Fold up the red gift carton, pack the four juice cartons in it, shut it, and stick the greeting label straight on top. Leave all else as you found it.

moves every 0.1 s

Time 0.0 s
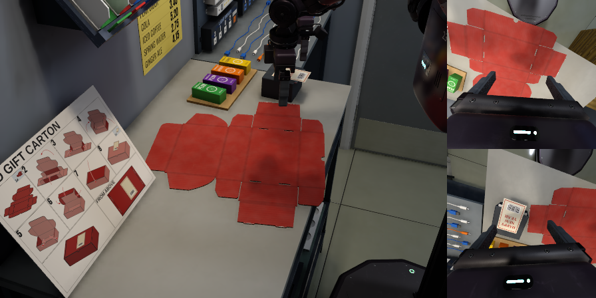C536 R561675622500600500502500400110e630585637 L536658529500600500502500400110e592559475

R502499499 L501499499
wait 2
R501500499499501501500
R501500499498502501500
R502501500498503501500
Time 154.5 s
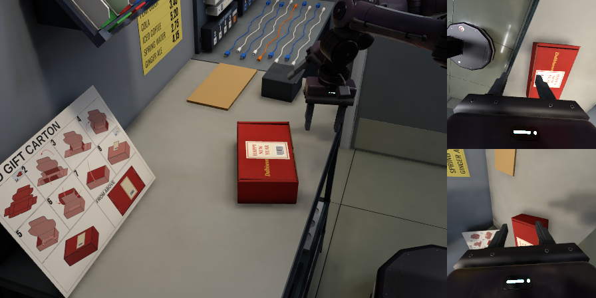C536 R552677571430571501571571499060e645644631 L560672509493600500400493502060e604587448

hold
hold
hold
hold
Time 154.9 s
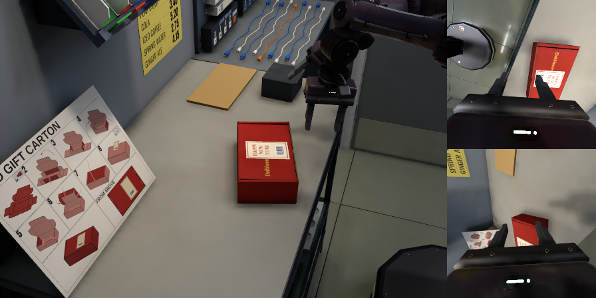C536 R552677571430571501571570499060e645644631 L560672509493600500400493502060e604587448

R502499500
R503499500 L500499501
hold
hold
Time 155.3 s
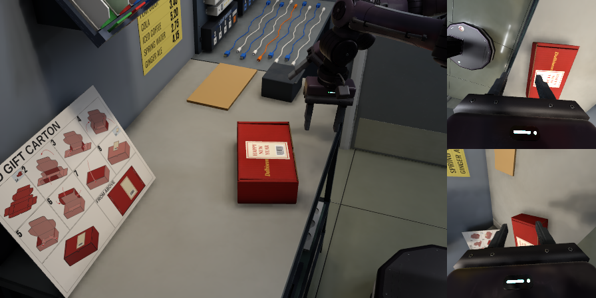C536 R552677571429571501571571499060e645644631 L560672509493600500400493502060e604587448

hold
hold
hold
hold
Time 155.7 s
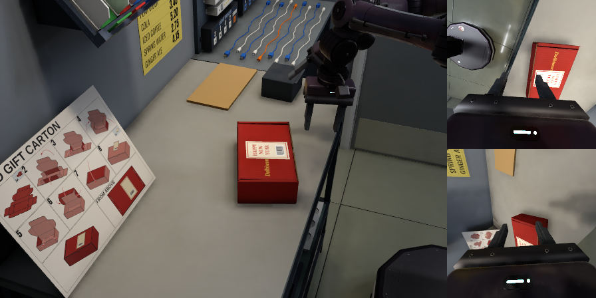C536 R552677571430571501571570499060e645644631 L560672509493600500400493502060e604587448

hold
hold
hold
hold
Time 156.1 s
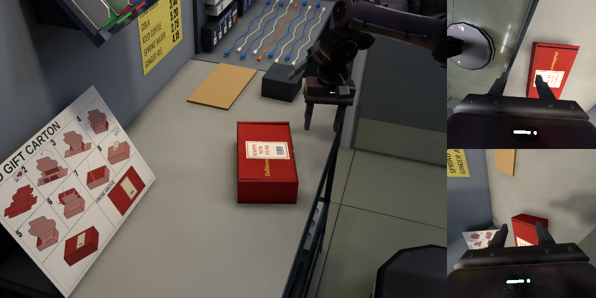C536 R552677571430571501571570499060e645644631 L560672509493600500400493502060e604587448

done
